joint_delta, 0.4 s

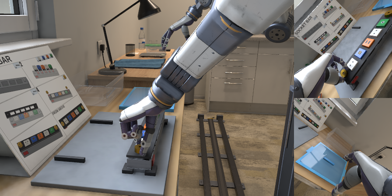R joints -35 23 39 135 46 -75 -8, 309 -410 236, 0 0 -100, 100 0 0, 96, tips 15 -12 123, 21 106 124, 4 106 125, -13 107 122, -28 104 102. L joints 33 64 -90 115 -4 -40 75, 369 235 72, 1 2 -100, -93 36 0, 3, tips -1 -33 125, 30 -57 124, 7 -44 70, -9 -41 63, -22 -40 57. Torso joints 849. Base. Camera 275 823 368, 13 -95 -28, -99 -14 0

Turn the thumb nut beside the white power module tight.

L500499500499500501500515t518508500i485487501m500500499r500500499l500500500 B500500500
